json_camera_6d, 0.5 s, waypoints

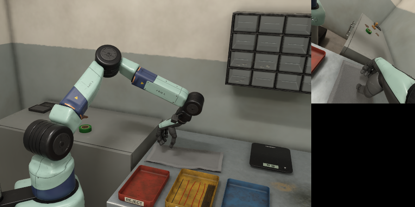R 47 175 1264, -2 94 34, -82 -21 53, 32, tips 15 23 124, 21 71 125, 4 71 125, -12 71 122, -28 73 109. Camera 624, 2 -94 -34
{"arm": {"position": [0.047, 0.175, 1.264], "rotation": [-0.570, 0.273, -0.775, -0.821, -0.208, 0.531], "gripper": 0.032, "thumb": [0.015, 0.023, 0.124], "index": [0.021, 0.071, 0.125], "middle": [0.004, 0.071, 0.125], "ring": [-0.012, 0.071, 0.122], "little": [-0.028, 0.073, 0.109]}}

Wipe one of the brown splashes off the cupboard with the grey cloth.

{"arm": {"position": [-0.001, 0.177, 1.278], "rotation": [-0.291, 0.322, -0.901, -0.956, -0.118, 0.267], "gripper": 0.032, "thumb": [0.015, 0.023, 0.124], "index": [0.021, 0.070, 0.125], "middle": [0.004, 0.070, 0.125], "ring": [-0.012, 0.071, 0.122], "little": [-0.028, 0.073, 0.109]}}
